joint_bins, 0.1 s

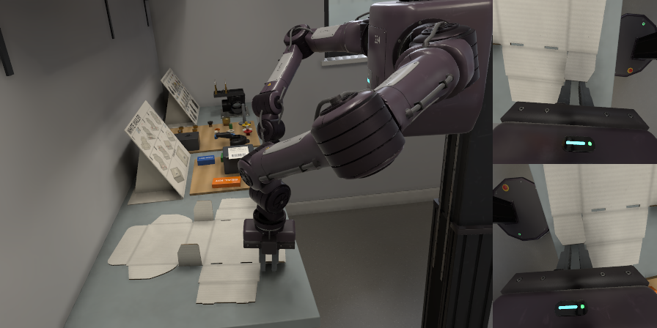R joints 87 51 -122 112 -47 -12 55, 400 -177 903, 8 18 -98, 100 -2 8, 14. L joints 78 54 -111 111 -52 -14 52, 400 174 904, 8 -18 -98, -100 -1 -7, 14. Torso joints 851. Base. Camera 357 945 1476, 9 -92 -38, -99 -6 -8

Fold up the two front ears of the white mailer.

128 129 131 128 130 136 128 33 133 128 125 129 132 137 129 33 128 128 128 128
